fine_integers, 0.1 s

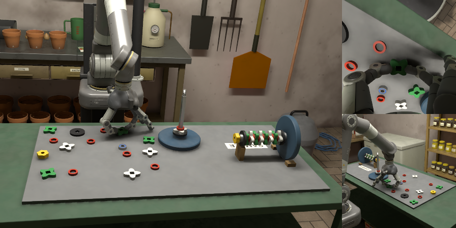R 487 63 24, 0 0 -100, -45 89 0, 30, tips 0 -29 158, 30 115 164, 0 24 160, -30 115 164. Base. Camera 1807 -28 713, -89 19 -41, 16 98 9
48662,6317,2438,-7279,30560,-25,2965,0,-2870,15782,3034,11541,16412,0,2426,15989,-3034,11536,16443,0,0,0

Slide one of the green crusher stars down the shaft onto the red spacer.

48775,7142,5228,-7146,30593,-26,1488,0,-2584,15708,3034,10841,16912,0,2060,15902,-3034,10736,16943,-20,0,-1
